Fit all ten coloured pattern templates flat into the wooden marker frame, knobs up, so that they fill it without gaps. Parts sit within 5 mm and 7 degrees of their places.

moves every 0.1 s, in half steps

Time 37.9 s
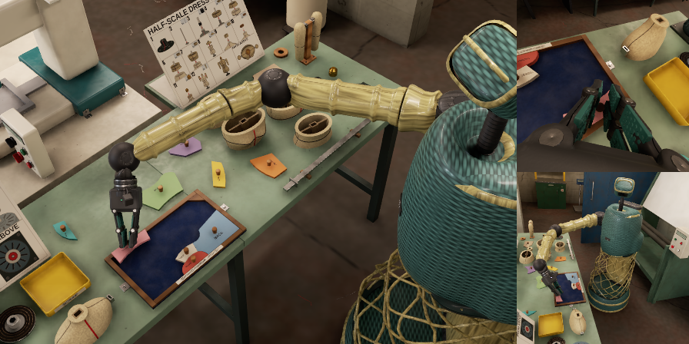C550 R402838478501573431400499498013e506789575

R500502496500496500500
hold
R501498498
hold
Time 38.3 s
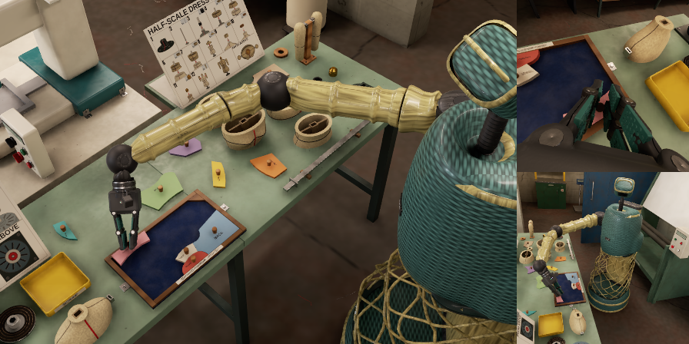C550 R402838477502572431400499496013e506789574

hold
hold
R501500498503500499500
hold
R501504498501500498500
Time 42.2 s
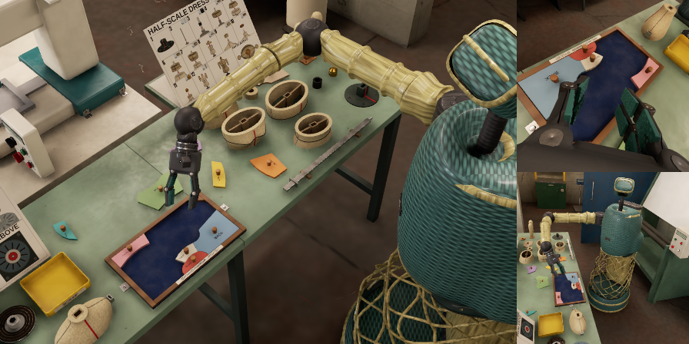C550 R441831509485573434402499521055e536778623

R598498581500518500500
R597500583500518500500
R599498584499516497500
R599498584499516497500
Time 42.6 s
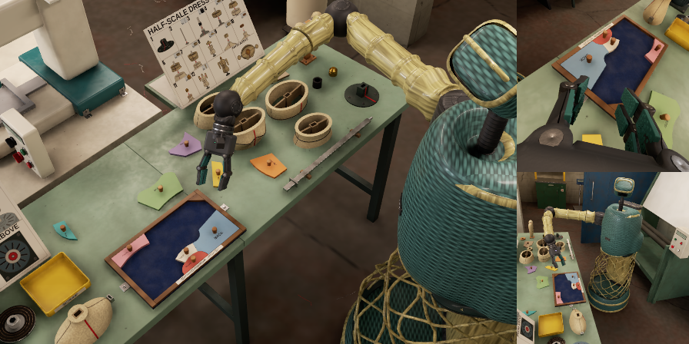C550 R462831527476573436406500535055e560774642

R600500582501516498500
R600500582501518498500
R599504584501518498500
R597508583501516498500
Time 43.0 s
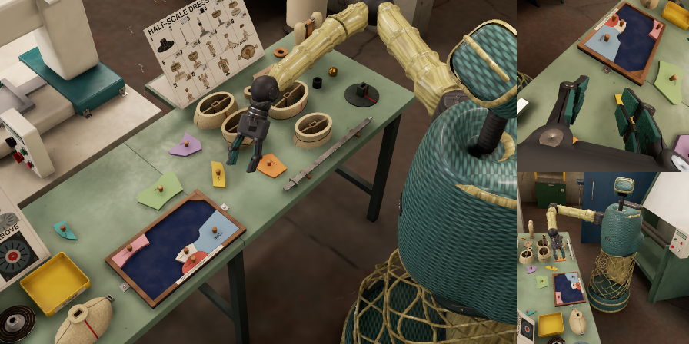C550 R484832544467573440412500547055e589773655

R592516576501516498500
R582522568501514498500
R560524550501510498500
R537524530501506498500
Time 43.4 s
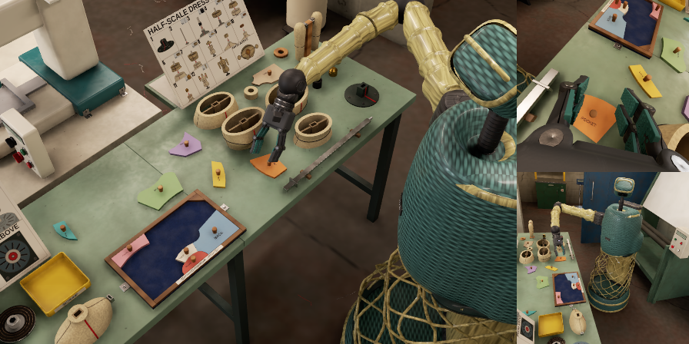C550 R500836557462573443417500556055e614776661

R516520513
R504514504
hold
hold
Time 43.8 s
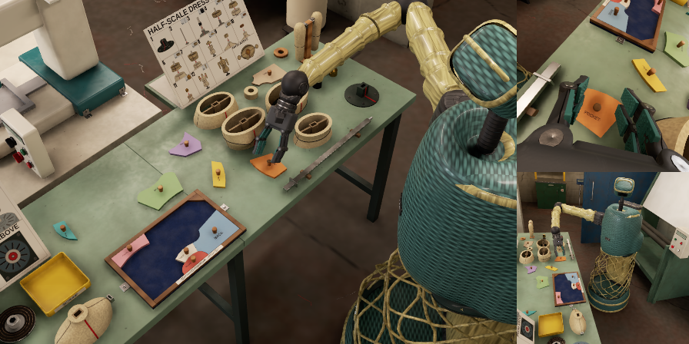C550 R501839558462573443417500556055e617777661

hold
hold
hold
R499498497
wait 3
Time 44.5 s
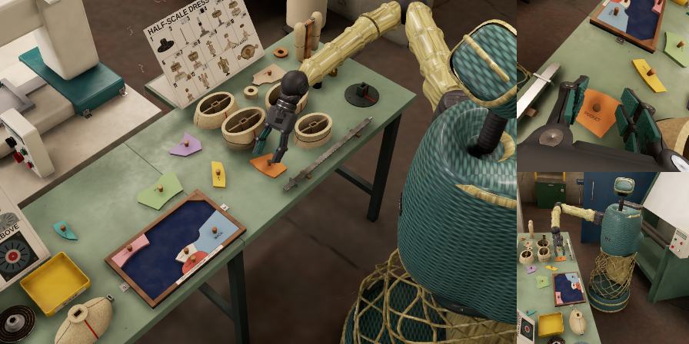C550 R501838558462573443417500556055e617777661

R501512498
R502522496497500501500
R502526496
R502522496
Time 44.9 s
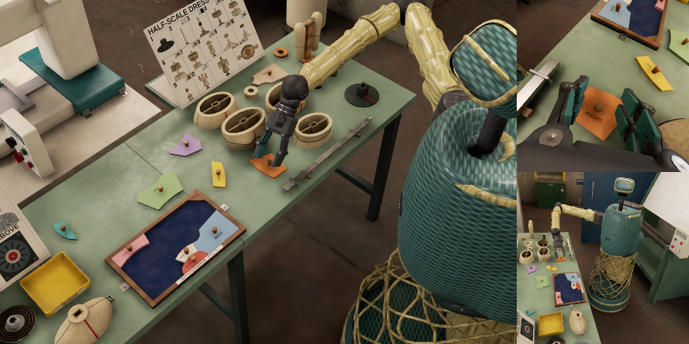C550 R501843557462572442417501556055e617778661

R501512498
R501504498
hold
hold
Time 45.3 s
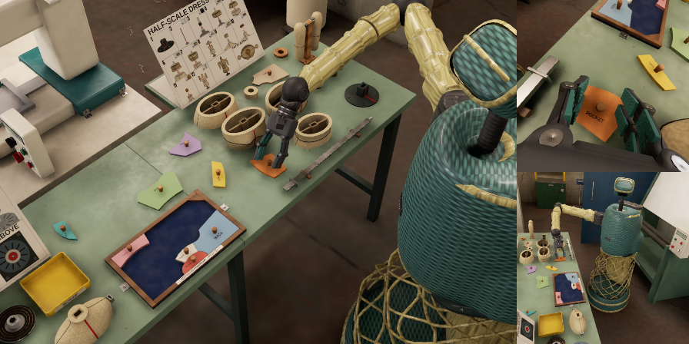C550 R501844557462572442417501556055e617778661

R500500500500500500460
R500500500500500500460
R501498498500500500460
R499498497500500500470
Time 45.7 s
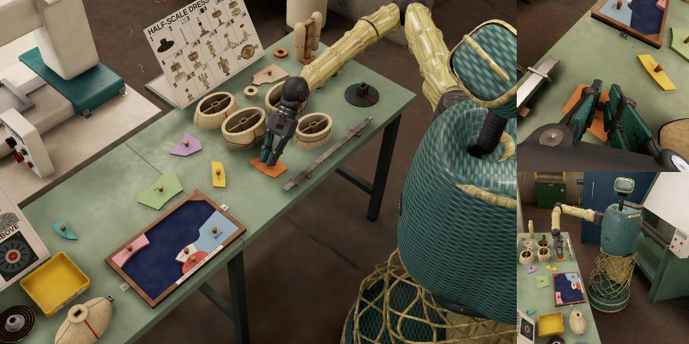C550 R501844557462572442417501556014e617778661

hold
R500500500
hold
hold
hold
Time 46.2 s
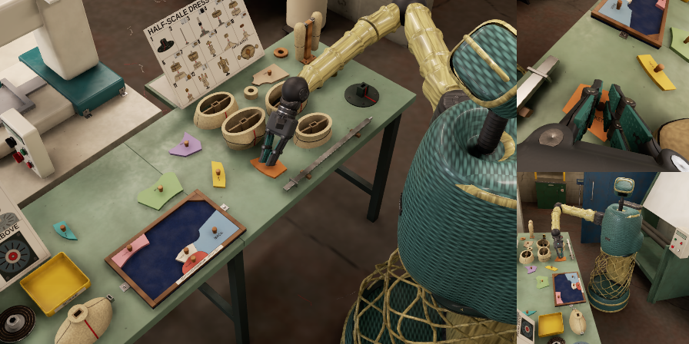C550 R501844557462572442417501556013e617778661

R488488487500504500500
R475474474500512500500
R452456453500522500500
R434442435500530500500e410480484
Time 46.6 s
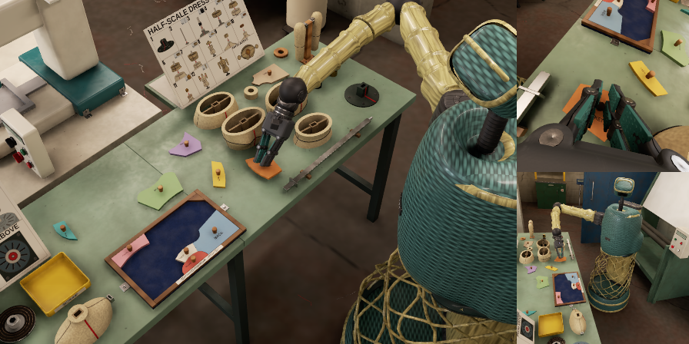C550 R495839552457572445422502563013e609776660

R426450425502534501500e389488475
R425466422501538503500e383496470
R420480419499540502500
R414492414499542502500
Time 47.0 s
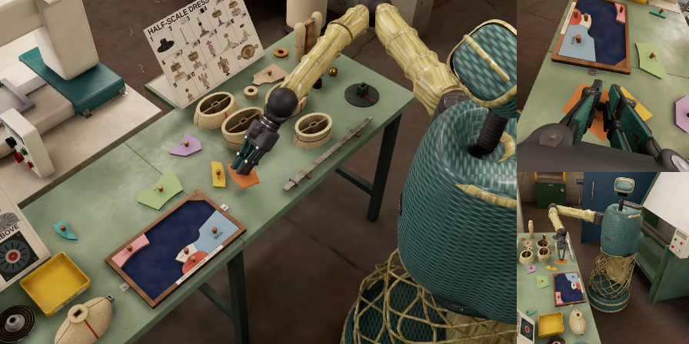C550 R479831536445573459442502581013e583774653

R412496408499544502500
R414498409501544503500e347512412
R415498410502544501500e354518404
R415500412500544500500
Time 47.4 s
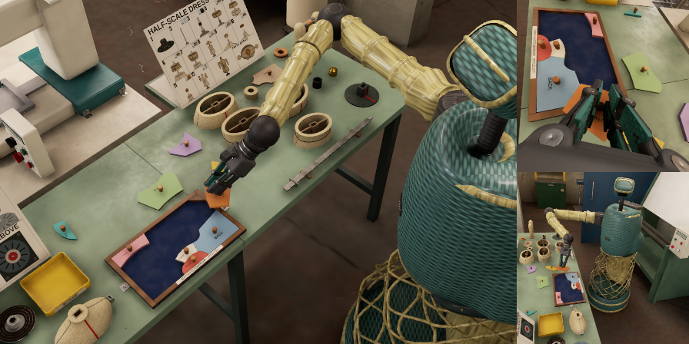C550 R460831517435573478470502595013e551775635

R415500410499542502500
R415498410501542503500
R417498411502544501500
R415500410500544500500
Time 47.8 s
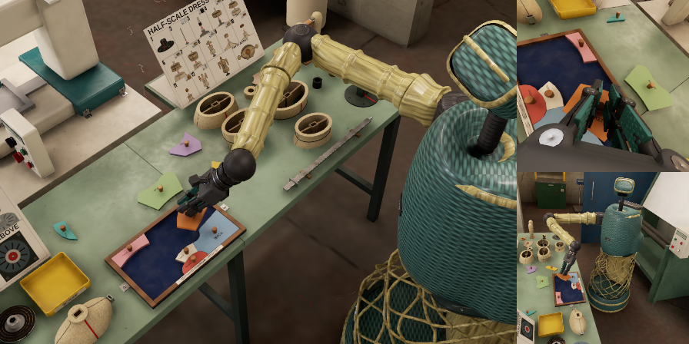C550 R441831498432573499501502600013e524776609

R415504408500544500500
R415510408502544501500e419520345
R416516408502542501500
R422528416502540501500
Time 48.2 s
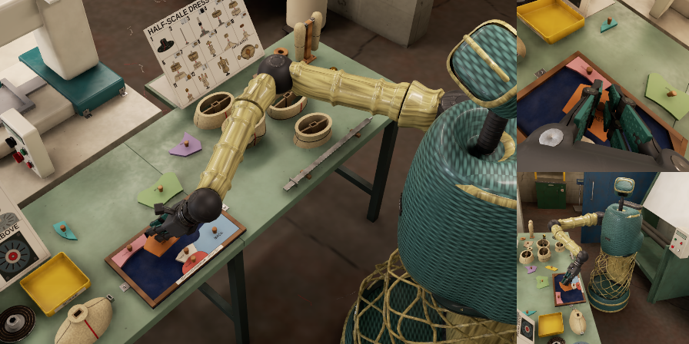C550 R422833479436574521533502594013e506779576

R434534426502534501500
R455528448499524502500
R474516471499514502500
R489506490
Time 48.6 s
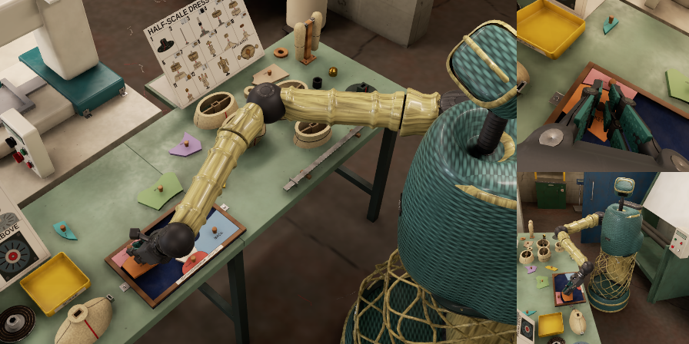C550 R411838467441574533551502586013e500783553

hold
R500502500500500500500
hold
R502500501
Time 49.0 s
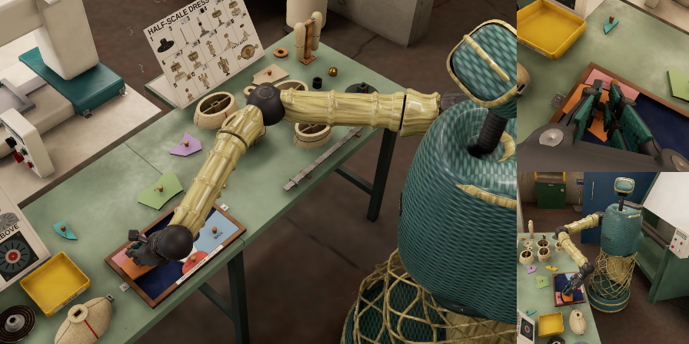C550 R410839467441574534551502586013e500783552

R500498504
R497498510502500501500
R497502510
R500506504
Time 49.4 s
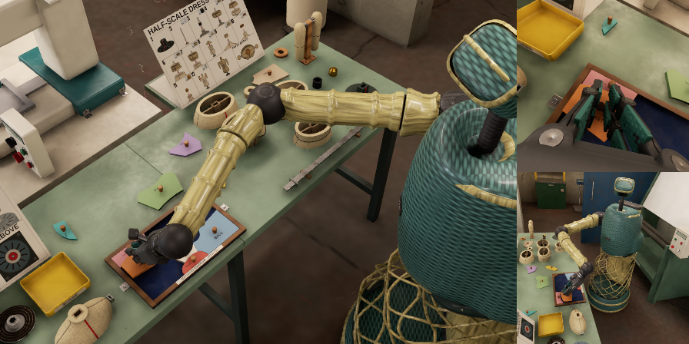C550 R410839468441573534551501586013e500783553

R502510501
R500510500
R500510500
R500512500
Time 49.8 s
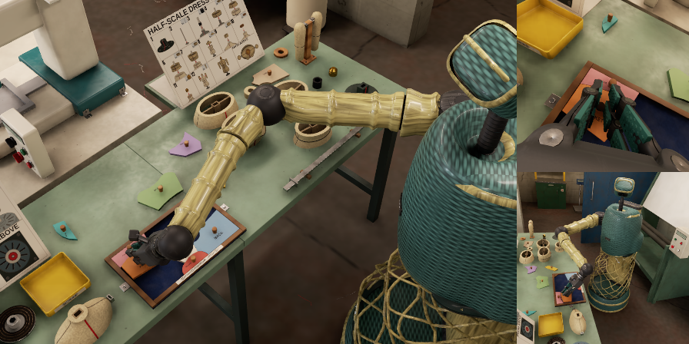C550 R410841469441573534552501586013e500784553

R500510500500498500500
R497506501
R496502500
R496500500
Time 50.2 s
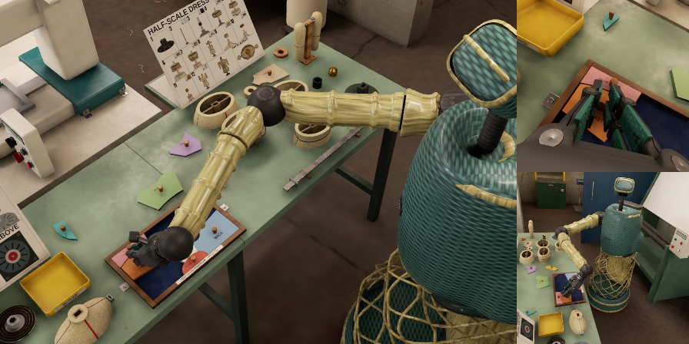C550 R409843469441573534551501586013e500785553

R496502498
R498506499
R500510500
R500500500
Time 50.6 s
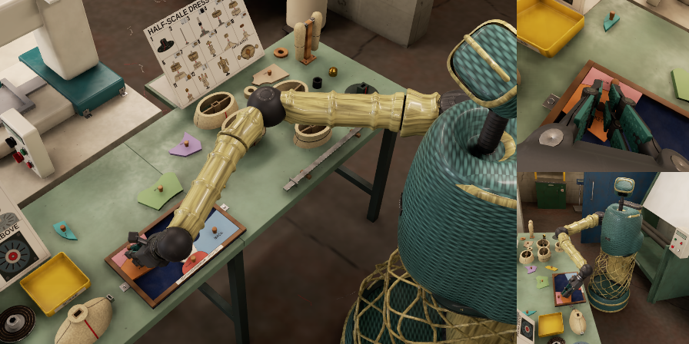C550 R409843469441573534551502586013e500785553

hold
hold
hold
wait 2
R500498500500500500540
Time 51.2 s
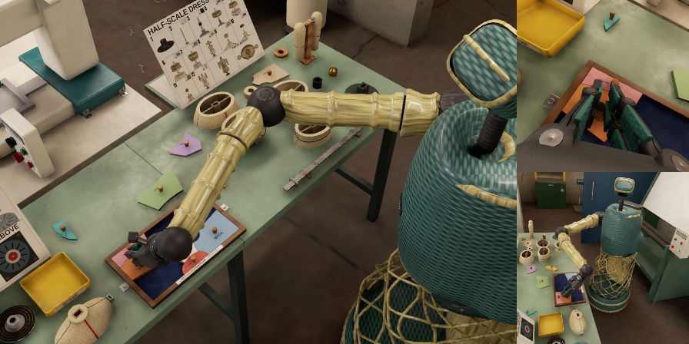C550 R409843469441573534551501586013e500785553

R500498500500500500540
R500496500500500500540
R500494500500500500540
R500484500500500500540
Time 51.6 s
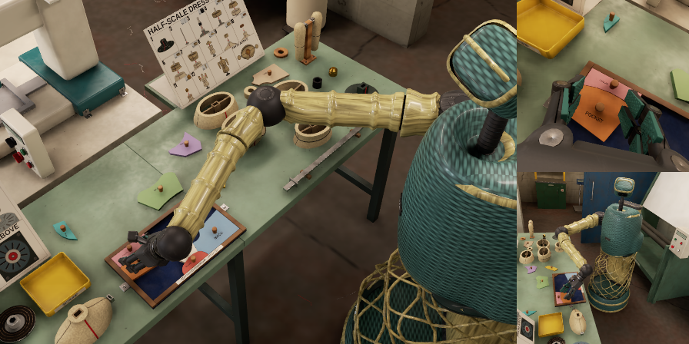C550 R409842469441573534551502586072e500785553

R501474498500500500540
R501454498500500500532
R501436503
R506426514500504500500
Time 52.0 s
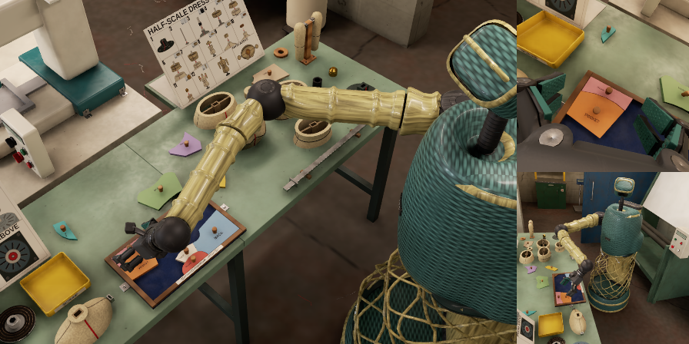C550 R409830469441573534551502586112e500779554

R513430531502506501500
R524448559502512501500
R538466584502516501500
R546482604502520501500
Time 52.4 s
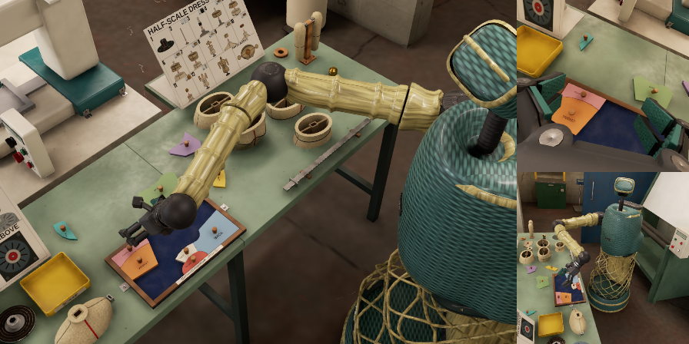C550 R416820484443572540559501581112e503772564

R549492612502522501500e528500590
R552500614502524501500
R552502614503524499500e533480582
R551498616503522499500e536444574
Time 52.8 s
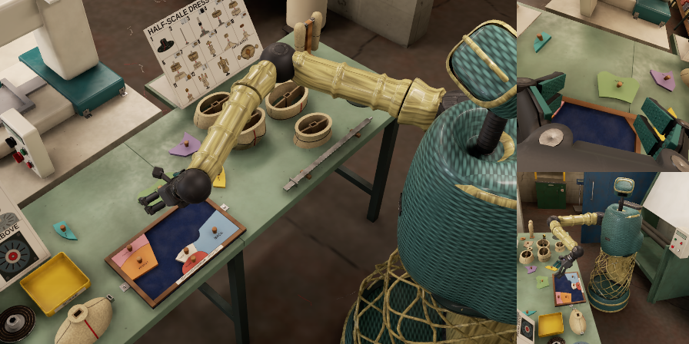C550 R427820508450571549571502570112e510770583

R551498616502522501500e542434573
R551500616502524501500e546430568
R551500616503524499500e547434562
R554498615503524499500e551436559
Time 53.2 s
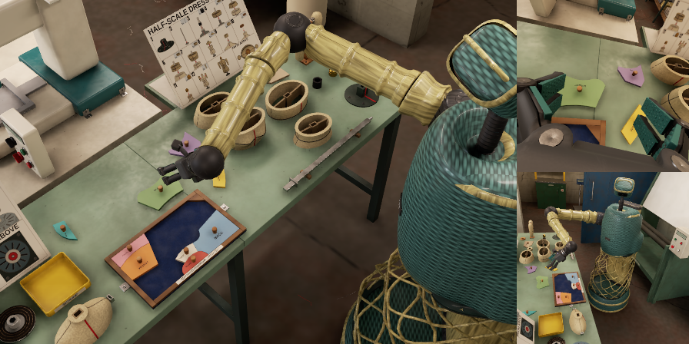C550 R439820533458570558582502558112e520756599

R554500615503524499500e554456566
R551500616503522499500e555456559
R551502616503522499500e558460558
R554498615503524499500
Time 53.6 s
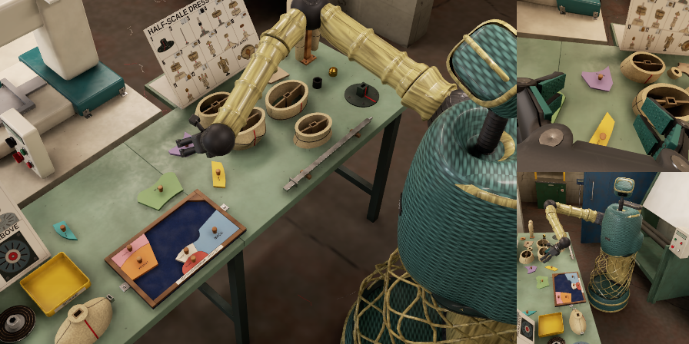C550 R451820558467569565590502544112e533746613

R554498615503524499500e562476558
R552500618503524499500e565466553
R553500617503524499500
R554498615503524499500
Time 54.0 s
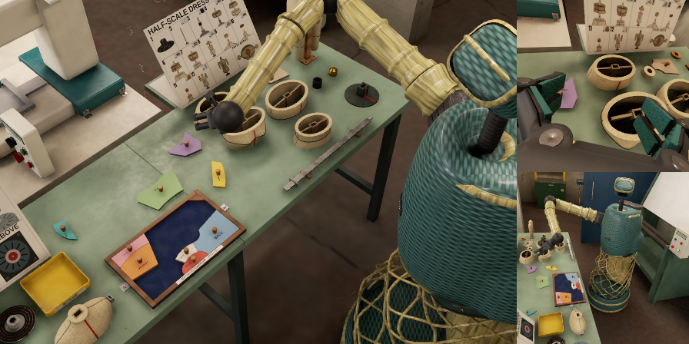C550 R463820583479568570596501528112e547742626

R553500617503522499500e569488550
R553500617504522500500e569476541
R555498613504524500500
R555498613503524499500
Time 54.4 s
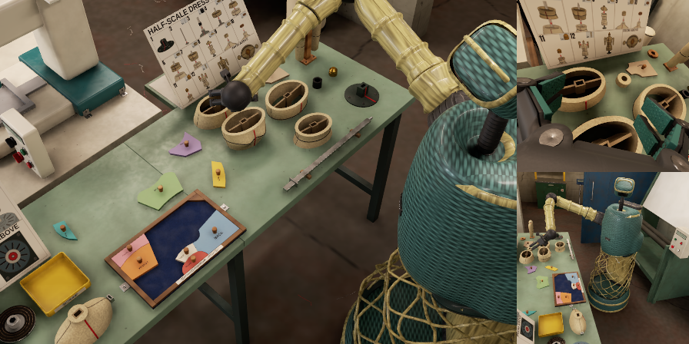C550 R474820608491567574599501511112e563739636

R553500617503524499500
R553506617503522499500
R552510614504522500500
R553522612504522500500
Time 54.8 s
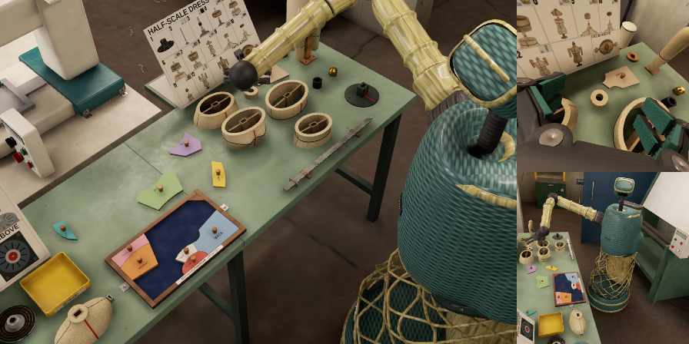C550 R486822633503566575600501495112e579744646

R555532613504522500500
R554536615504522497500
R553536612504522497500
R551536604504522500500e546540523
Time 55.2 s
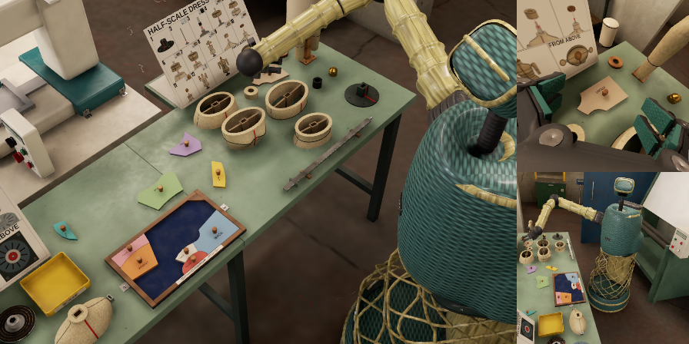C550 R498830657516564575598500478112e592751653

R545538592504518500500
R533538568503512499500
R519534539503508499500
R508526515
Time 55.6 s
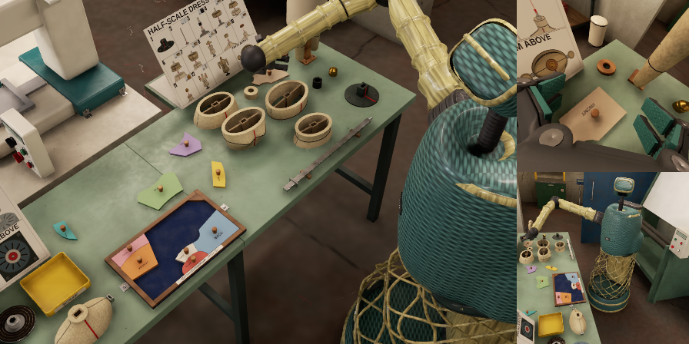C550 R504839671524563574595500470112e598757656

R502516501
hold
hold
hold
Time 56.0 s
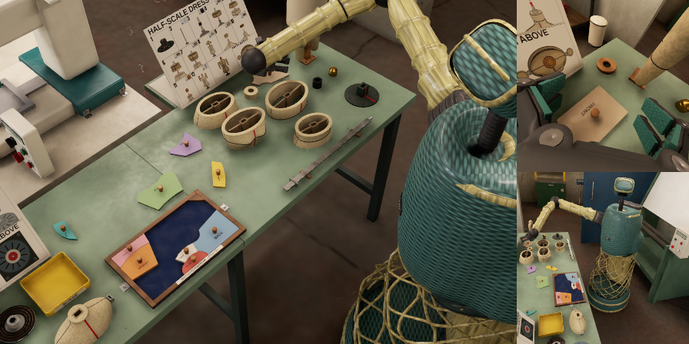C550 R504840671523563574595500470112e597757656

R496516496499500502460
R493530492499500502460
R494526495499500502460
R496512498499500502460
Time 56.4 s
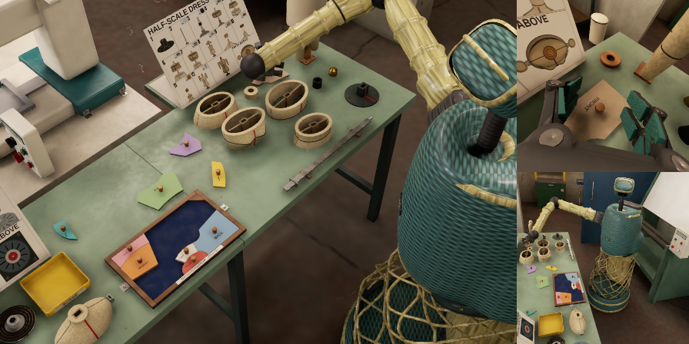C550 R503845670523564574595501469064e595758655

R499502497500500500460
R499498497500500500460
R499498497500500500460
R501500498500500500476
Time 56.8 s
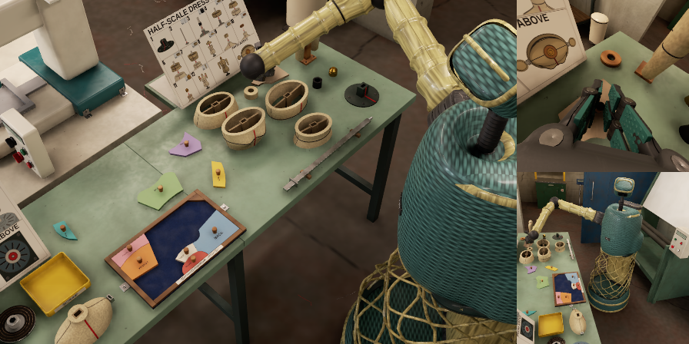C550 R503845670523564574595501469013e594758655

hold
hold
R501488498
R499474497500498500500
R494450486500494500500
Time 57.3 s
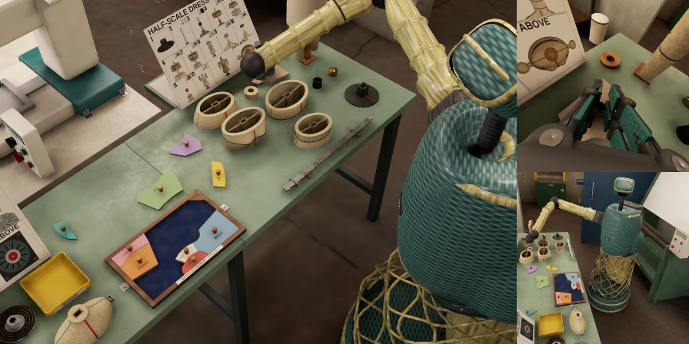C550 R503843669522564574595501470013e595758655

R489432468500486500500
R478426437500474500500
R466428411500462500500
R458428392501454498500
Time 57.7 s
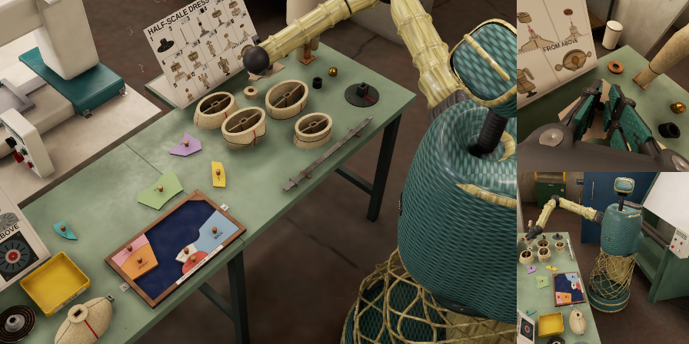C550 R498828657507564577599501489013e598753655

R456428384501450498500
R454428378500448500500
R454430378499448502500
R454446378500448500500
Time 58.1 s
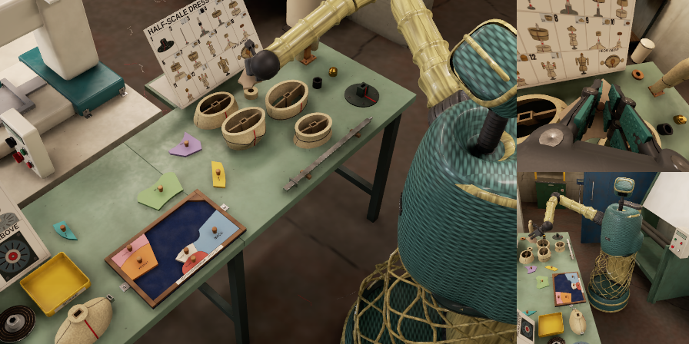C550 R488813631478563574596501527013e596744653

R452466377500448500500e474474485
R452484377500448500500e471486487
R452496377499446502500e468484484
R455500376497446501500e470482485
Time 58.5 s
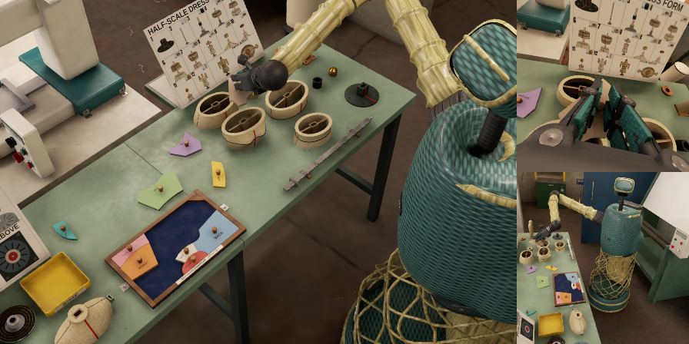C550 R478808605451562561579501562013e589739649

R456500375498446499500e466486483
R453500375500446500500
R453502375499446502500
R456502375497444501500
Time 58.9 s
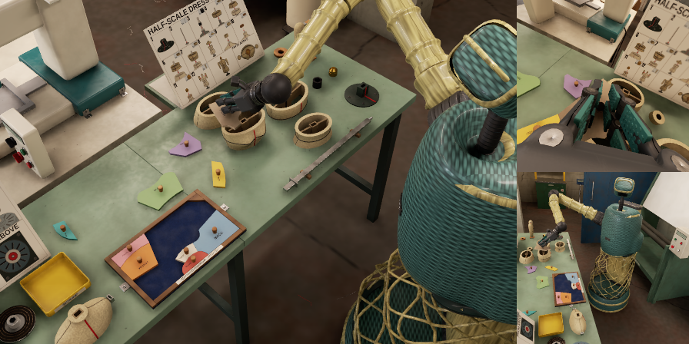C550 R468808578432562538549500587013e580735644

R456500375498444499500
R456500375498446499500
R456500375497446501500
R457500373499444502500
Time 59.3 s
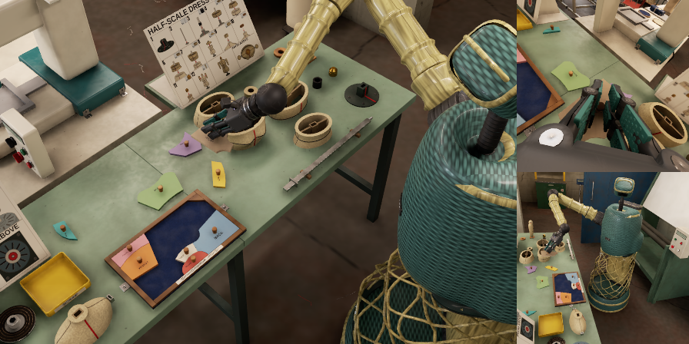C550 R459808551422562509511501599013e570732637

R456500375499444502500
R456502375498446499500
R458502374498446499500
R458508374499446502500
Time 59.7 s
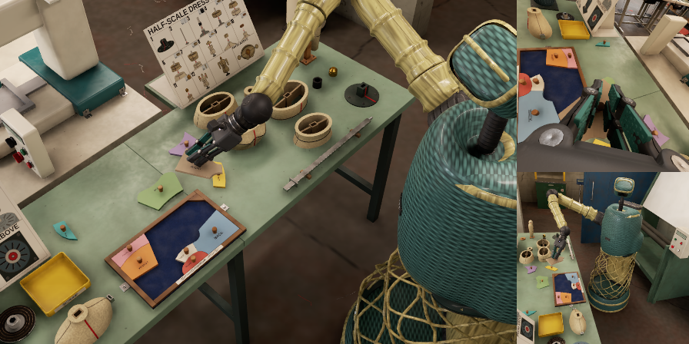C550 R450808524425562478472500596013e557728627

R459516376499446502500
R459532376498446499500
R462542380498448499500
R468540399500456500500e432474405
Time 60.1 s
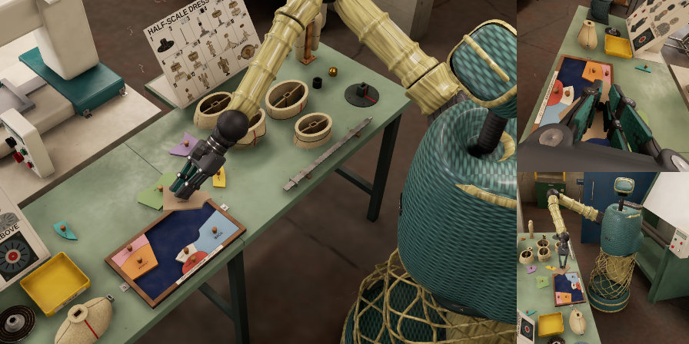C550 R441814498439562450437500578013e541723610

R476534419500466500500e444462398
R477528430497470501500
R476528427500470500500e455440358
R474530419502468501500e451462357
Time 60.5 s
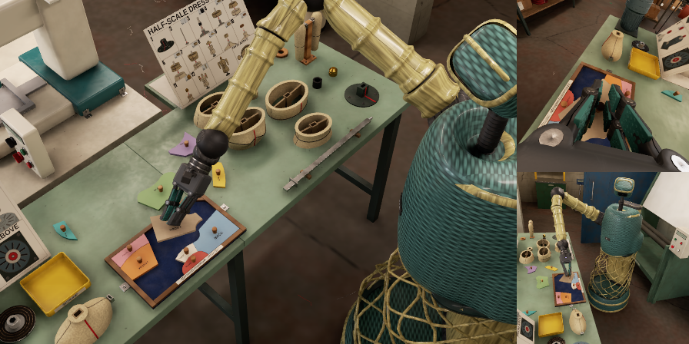C550 R435820482453561437420500560013e530712584

R473534412502464501500e448498377
R472540410500462500500e445526387
R469546406500460500500
R474548413499464502500
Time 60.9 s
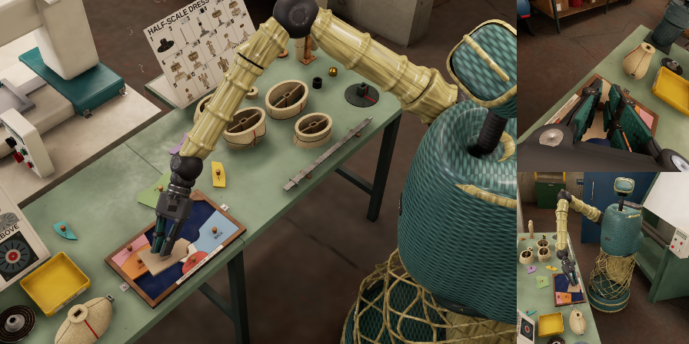C550 R429829462473562426406500534013e518716556

R481548439499476502500
R490542470499488502500
R497528492
R501516498500500500500
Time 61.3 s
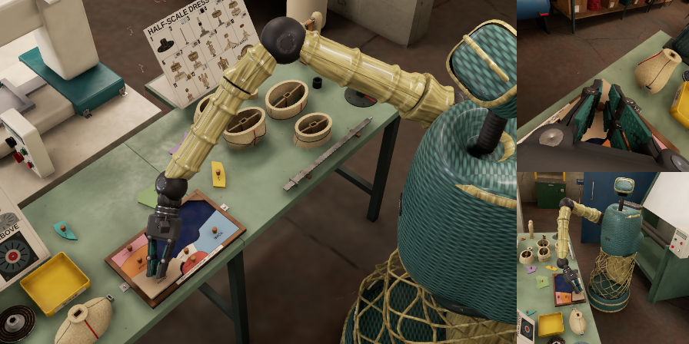C550 R426838454482562423403499522013e511725548

hold
hold
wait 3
R501500503
hold
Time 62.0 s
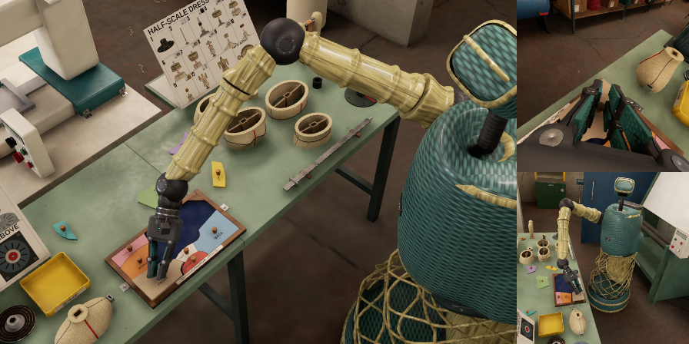C550 R426839454482562423403500523013e511725548

hold
hold
R500498500
R500498504501500498500
R500500509
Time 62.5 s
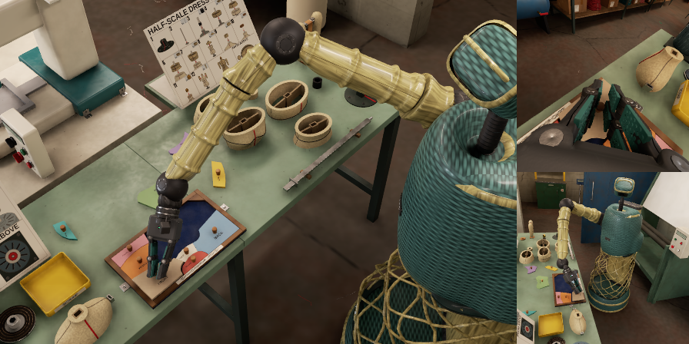C550 R426838454482562424403500523013e511725548

R499502506501500498500
R499504502
R501506498
R501510498
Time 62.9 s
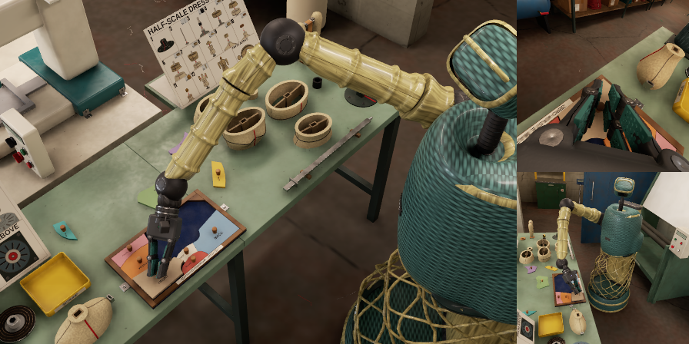C550 R426839455483563424403501523013e511725548

R500510500
R500510500
R501508498
R501506498
